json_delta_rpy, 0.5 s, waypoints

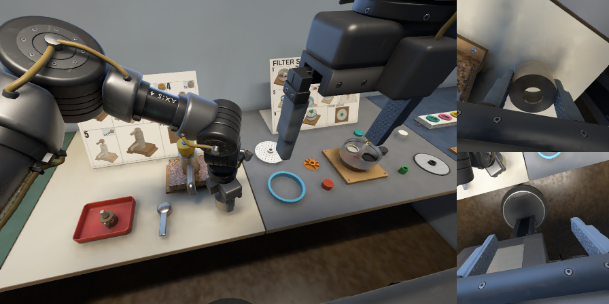R 269 -170 392, 0 0 -100, 0 -100 0, 110. L 426 -64 38, 0 0 -100, -96 -29 0, 57. Base. Camera 130 -17 540, 69 -14 -71, -20 -98 0

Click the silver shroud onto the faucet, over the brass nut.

{"right": {"position": {"x": -0.5, "y": 0.2, "z": 0.1}}, "left": {"position": {"x": 75.3, "y": 49.2, "z": 157.6}, "rotation": {"roll": 0.0, "pitch": 0.1, "yaw": 0.0}, "grip": 0.42}, "base": {"forward": -0.2, "left": 0.0, "turn_left": 0.0}}
